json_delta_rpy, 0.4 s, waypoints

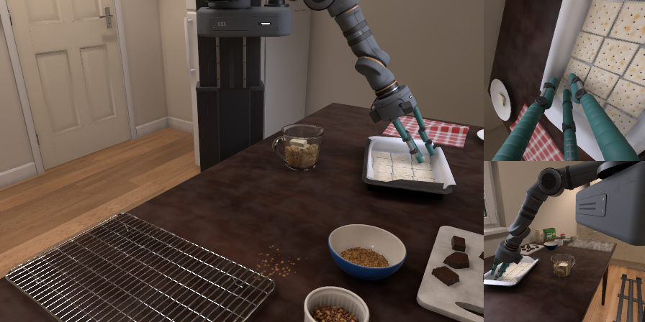R 423 536 779, 24 51 -82, 69 -69 -23, 31. Base. Camera 1437 -17 1216, -91 4 -40, 4 100 0

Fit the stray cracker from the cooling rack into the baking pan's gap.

{"arm": {"position": {"x": 0.2, "y": -5.6, "z": -1.2}, "rotation": {"roll": -0.2, "pitch": 0.1, "yaw": 0.0}}, "base": {"forward": 0.0, "left": 0.1, "turn_left": 0.0}}
